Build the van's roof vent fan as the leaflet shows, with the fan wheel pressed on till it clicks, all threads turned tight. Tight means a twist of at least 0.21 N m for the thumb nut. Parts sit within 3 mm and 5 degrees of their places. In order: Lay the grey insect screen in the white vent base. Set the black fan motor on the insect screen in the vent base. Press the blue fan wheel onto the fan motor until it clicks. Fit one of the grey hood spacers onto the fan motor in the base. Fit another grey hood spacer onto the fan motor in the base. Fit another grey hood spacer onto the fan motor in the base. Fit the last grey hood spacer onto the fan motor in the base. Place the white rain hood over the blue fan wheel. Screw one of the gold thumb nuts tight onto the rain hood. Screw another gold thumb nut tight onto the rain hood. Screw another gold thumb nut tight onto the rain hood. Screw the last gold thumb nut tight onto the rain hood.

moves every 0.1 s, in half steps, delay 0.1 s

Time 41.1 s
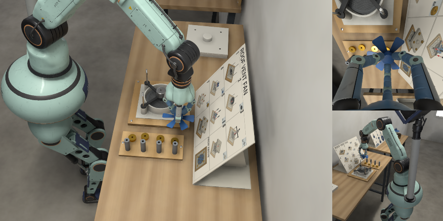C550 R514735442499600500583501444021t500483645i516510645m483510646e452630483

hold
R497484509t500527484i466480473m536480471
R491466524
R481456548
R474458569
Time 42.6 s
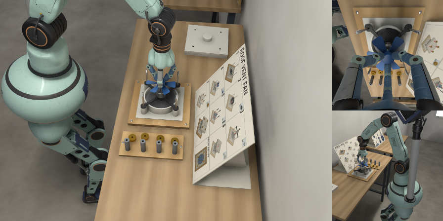C550 R499736482499600500583501444021t500483645i517510645m483510646e438617503

hold
hold
Ri465482472m535479470
hold
hold
R500502500499500498500
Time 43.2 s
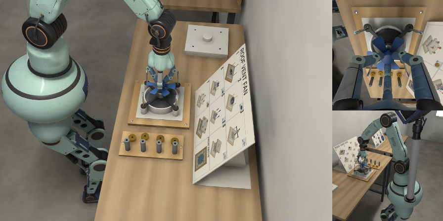C550 R499737481499600500583501444021t500483645i516510645m483510646e438618503

R501508502
R501510502499500498500
R500512500
R500512500499500498500
R500510500
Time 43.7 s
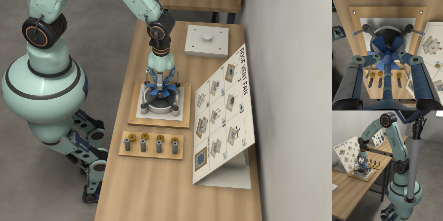C550 R499739482500600499583499444021t500483645i516510645m483510646e439618502

R500510500
R500510500
R500510500
R500510500
R500510500
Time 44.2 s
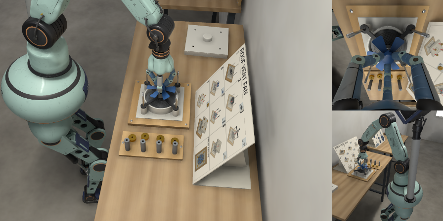C550 R499742482501600499583499444021t500483645i516510645m483510646e441619502

hold
R500500500
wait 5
R500506500
R500510500
R500512500
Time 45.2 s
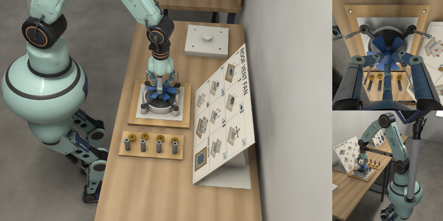C550 R499743482501600499583498444021t500483645i516510645m483510645e441619502

R500516500
R500518500
R500520500t500528482i466480473m535480472
R500520500
R500522500
hold
R500520500
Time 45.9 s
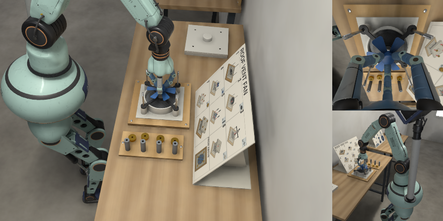C550 R499744482502600499583498444021t500483645i516510645m483510645e442620502

R500514500
R500508500
R500504500
R500498500
hold
hold
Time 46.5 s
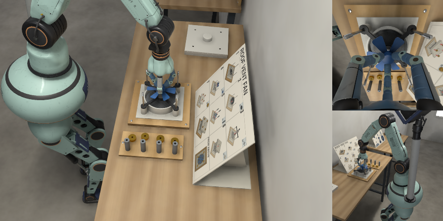C550 R499744482501600499583498444021t500483645i516510645m483510645e441619502

hold
Rt500521488i473484481m528484481
Rt500508497i490494495m511494495
Rt500499500i501500500m499500500
Rt500497500i502501500m498501500
Rt500495500i504502500m496502500
Rt500493500i505503500m495503500
Rt500494501i505503501m495503501
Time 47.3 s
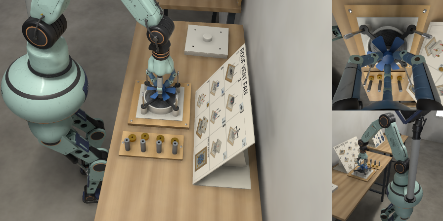C550 R499744482501600499583499444029t500478645i520512646m480512646e441619502

Rt500496501m497502501
R500498500t500498501i502501501
R499484496499500498500
R498470488499502496500
R495468464494508489500
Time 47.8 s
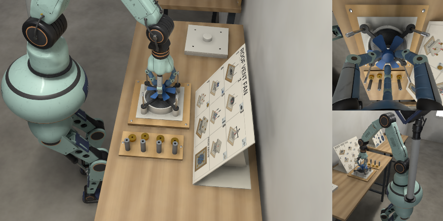C550 R499741481502600499583498444039t500473646i524514647m476514647e440619502

R493476437492514482500
R491488419491518480500
R492496408491522480500
R492500406490522482500
R489500405488522483500
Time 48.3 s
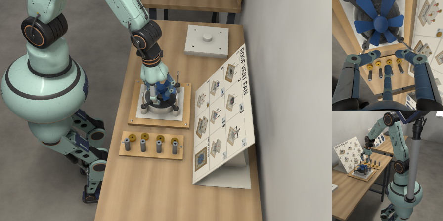C550 R498737461518598491571481432039t500473647i524514647m476514647e433616499

R489502405490522482500
R491502404491522486500
R493502410493520490500
R493500418496518493500
R494500435497514497500
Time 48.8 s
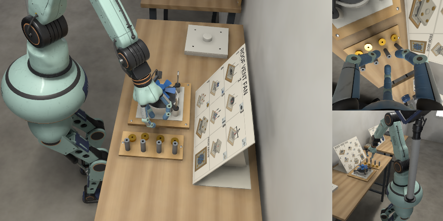C550 R496737435528594480553468422039t500473647i524514647m476514647e433617491

R495500458497510499500
R498502480
R500500494500502500500
hold
R500500500
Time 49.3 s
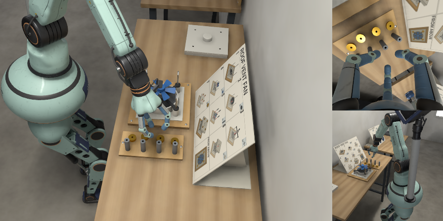C550 R495737427527594478548467419039t500473647i524514647m476514647e435619487

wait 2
R505516496501500504500t500503499i495497498m505497498
R510532493504500507500t500513495i483490492m517490492
R515546489507502510500t500506498i493495497m508495497
R515552489509502510500t500515494i482490491m518490491
R508546493506500506500t500500501i500500501m500500501
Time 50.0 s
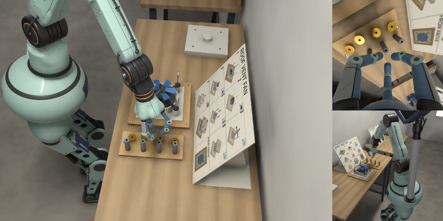C550 R497743426522596480549472417016t500481643i513508642m487508642e440623482

R501534497t500494504i509505505m491505505
R500528500
R501524502i509505504
R500516500
hold
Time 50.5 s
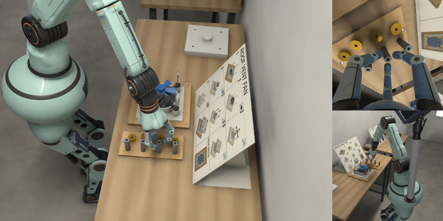C550 R498753425519597483550476417029t500477647i520511646m481511646e446628477

hold
hold
hold
R500498500t500506499i496498500m504497500
hold
R500498500t500506500m505497500
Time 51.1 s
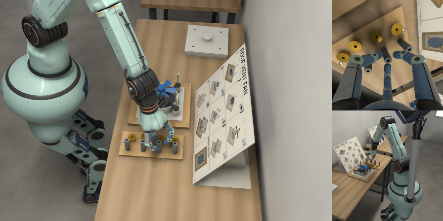C550 R498753425520597483550475417027t500479647i519511646m481511647e446629477

Rt500505500i496498500m505498500
Rt500504500i496498500m505498500
Rt500505500i496498500m505497500
Rt500505500i496498500m505497500
Rt500502499i497498499m504498498
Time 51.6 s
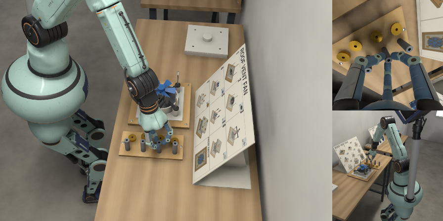C550 R498753425520597483550475417015t500486647i515509647m486508648e446628477

Rt500507496i491494495m510494494
Rt500511493i485491490m516490489
Rt500512493i484491490m516490489
R500496500i485493491
R500482500m516491490
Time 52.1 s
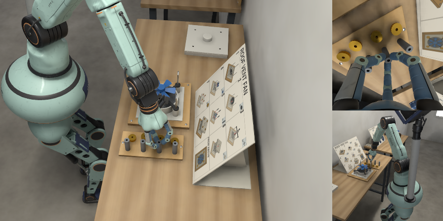C550 R498753425519597483550475417011t500487646i513506646m488507646e446628477

R501468502
R507454515500496500500
R512446532500490500500
R520442550501484502500
R525442567503480503500
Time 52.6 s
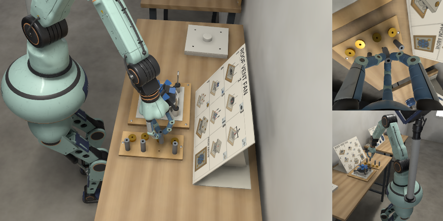C550 R500742430520597484554475419011t500487646i513507645m488507646e441624482

R527440573503478503500
R527442573503476501500
R529442573503476501500
R530446575501476502500
R530458576501476504500i485494492m516490490
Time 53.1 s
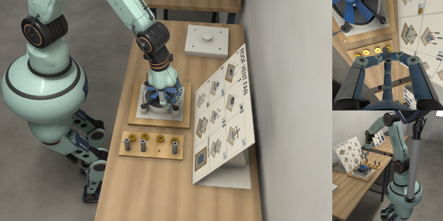C550 R507726450521597490570477433011t500487646i513507645m488507646e435617495

R529472573503478503500
R522488556503484501500
R513498534502490499500
R507502517502494499500
hold
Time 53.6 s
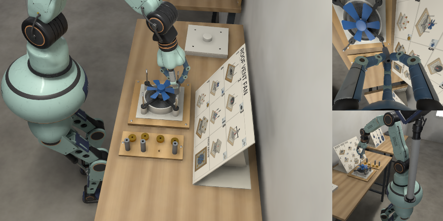C550 R513721465521598494580479444011t500487646i513507645m488507646e433615501

hold
hold
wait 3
R500502500
R498506501499500503500
R498510501497500505500
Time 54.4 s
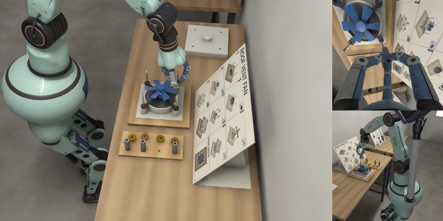C550 R513721465521598494581480445011t500487646i513507645m488507646e433615501

R500510500i485495492
R500510500498500501500
R498510501
R498510501
R500510500
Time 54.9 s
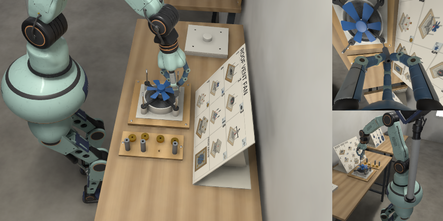C550 R512724466519598492581480445011t500487646i512508645m487507646e435616501

R500512500
R500512500i486494493
hold
R500502500
hold
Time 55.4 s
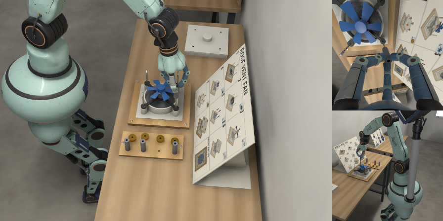C550 R512727466519598492581480445011t500487646i512508645m487507646e436617500

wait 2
R500520500
R500542500
R500556500
R500560500
R501548502
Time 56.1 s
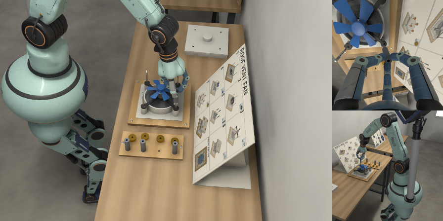C550 R512734465519598492581480445011t500487646i512508645m487507646e440619498

R501530502
R498514501
hold
Ri487493493m517492490
hold
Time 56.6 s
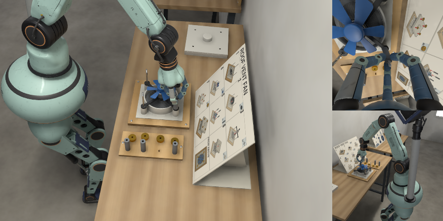C550 R512742466519598492581480445011t500487646i512508645m487507646e444621497

Rt500508496i490495495m513493493
Rt500503499i496499499m504497498
Rt500499500i500501500m499500500
Rt500497500i502502500m497501500
Rt500495500i504503500m496502500
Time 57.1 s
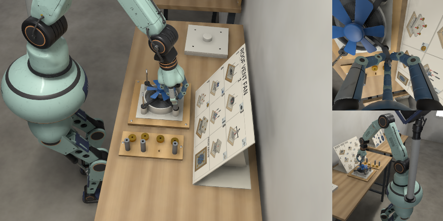C550 R512742466519598492581480445013t500486646i513508646m486508647e444621497

Rt500490500i508505500m493504500
Ri506503501m494504500
Rt500495501
R500498500m499501500
R500484500
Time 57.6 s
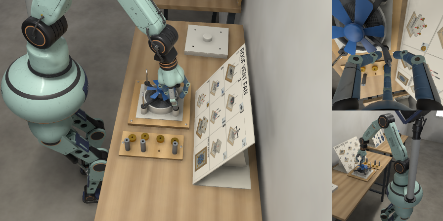C550 R512742466519598492581480445031t500476646i520512647m479512647e444621497

R500470500
R499458498
R500454492499502498500
R497458470497508490500
R492470448495514483500
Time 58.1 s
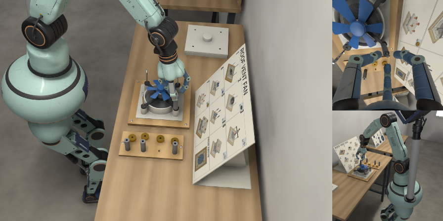C550 R512733465520598492581479444031t500476647i521512647m479512647e439618499

R489488430494520481500
R489508419495522483500
R489520413493524485500
R489526413494524489500
R489528418497522490500
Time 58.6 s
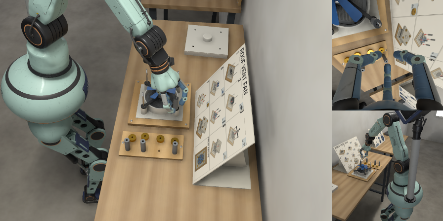C550 R510731445532593483565465432031t500476647i521512647m479512647e436618494

R489526424498520492500
R492518442496516495500
R494512462497512497500
R496508480
R500502494497502499500
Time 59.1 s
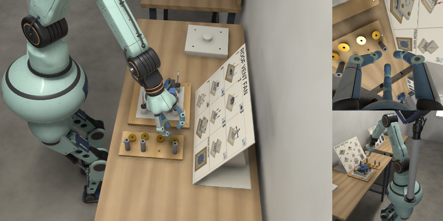C550 R508737427534591475550460423031t500476647i521512647m479512647e440622485

R500500500
R499500503500500500500
hold
R500500500
hold
hold
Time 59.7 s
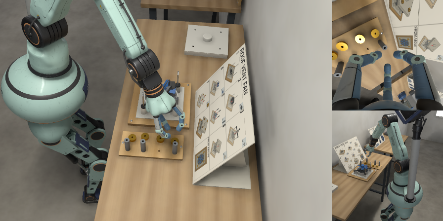C550 R508737426534590474549459423031t500476647i521512647m479512647e440622485

R504506499503500503500
R509514495507500508500
R514524491511500515500
R515530489515500520500
R515534489515500520500
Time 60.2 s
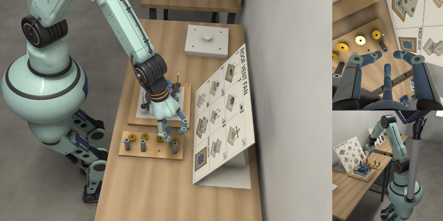C550 R510741425527594480552469421031t500476647i521512647m479512647e443625482

R513536489512500517500
R506536494507500510500
R502532499
R500528500
R500524500
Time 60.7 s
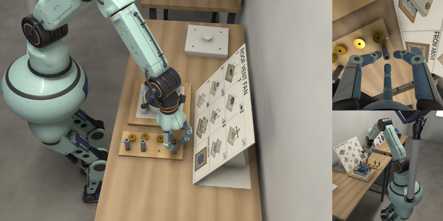C550 R512751424516598488555481419031t500476647i521512647m479512647e452634476

R500514500
hold
hold
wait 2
Rt500506500i495497500m504498500
hold
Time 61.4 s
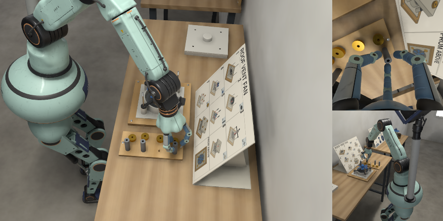C550 R512753424516598488555481419031t500476647i521512647m479512647e453635475

Rt500506500i495497500m505497500
Rt500506500i495497500m505497500
Rt500506500i495497500m505497500
Rt500506500i495497500m505497500
Rt500502499m501500499
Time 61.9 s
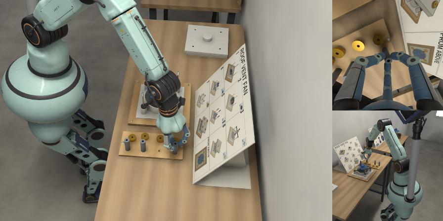C550 R512753424516598488555481419015t500486647i514508647m486508647e453635475

Rt500506497i493496496m507496496
Rt500510494i487493492m513492492
hold
R502490499i489494493
R502470499
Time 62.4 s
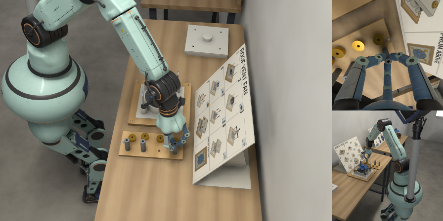C550 R512753424516598488555481419011t500488646i512507646m486508646e453635475

R493454511500498500500
R479444532501492502500
R466440553501488502500
R455440569503484501500i489494494m514493493
R451444576503482501500t500510495i487493493m515492492
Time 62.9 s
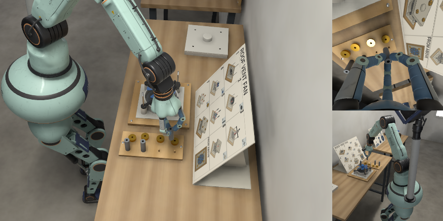C550 R507739432517598489561481423011t500488646i512507646m486508646e446627482

R449444577501480504500t500512494i486492492m517491490
R449444579501480504500i485492491m517490490
R449444579503480503500
R447452579503480503500
R448468581503480503500
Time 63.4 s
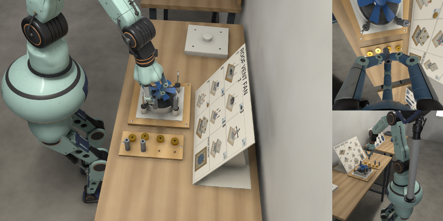C550 R492724454517598492574482435011t500488646i512506646m487508646e427613498

R453482571503482503500
R468496550503488503500
R482502529501494502500
hold
R499502503503500501500i484493492
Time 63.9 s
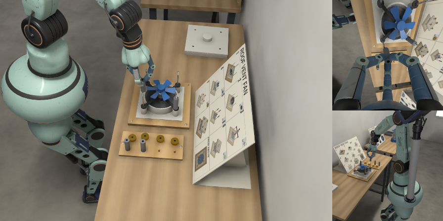C550 R483721468516599495581483444011t500488646i512506646m487508646e414609508

hold
hold
hold
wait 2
R500502500498500501500
R501506502
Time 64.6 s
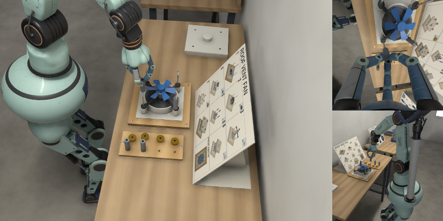C550 R483721468516599496581485444011t500488646i511507646m486508646e414609508

R499508503496500501500
R499510503
R501510502
R500510500498500501500
R500510500
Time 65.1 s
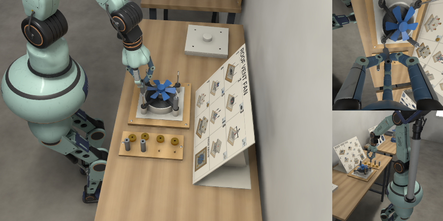C550 R483724468515599494581484444011t500488646i511507646m486508646e415609508

R500510500
R500510500
R500510500
R500508500
hold
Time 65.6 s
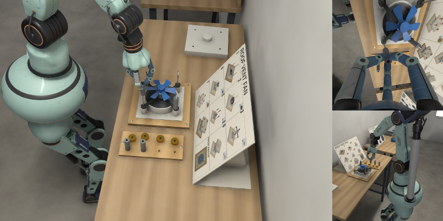C550 R483726468515599493582484444011t500488646i511507646m486508646e417610507

Rt499512494i484494491
hold
hold
R500520500
R500542500
